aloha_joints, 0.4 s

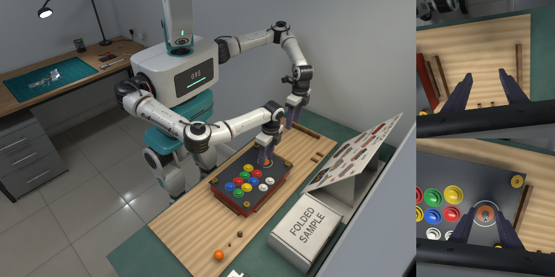R joints 79 -5 -87 70 -101 90 -106, 448 91 880, 0 0 -100, -2 100 0, 48. L joints 110 66 -119 109 -86 78 -139, 423 341 920, 0 0 -100, 1 100 0, 60. Torso joints 376. Base. Camera 813 -588 1681, -54 51 -67, 72 70 -4
[1.920, 1.151, -2.069, 1.906, -1.496, 1.357, -2.435, 0.47, 1.381, -0.088, -1.522, 1.226, -1.770, 1.566, -1.854, 0.37, 0.376, 0.000, 0.000, 0.000]

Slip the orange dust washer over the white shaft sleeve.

[1.920, 1.151, -2.069, 1.906, -1.496, 1.358, -2.435, 0.47, 1.433, -0.085, -1.486, 1.245, -1.731, 1.616, -1.843, 0.37, 0.376, 0.000, 0.000, 0.000]
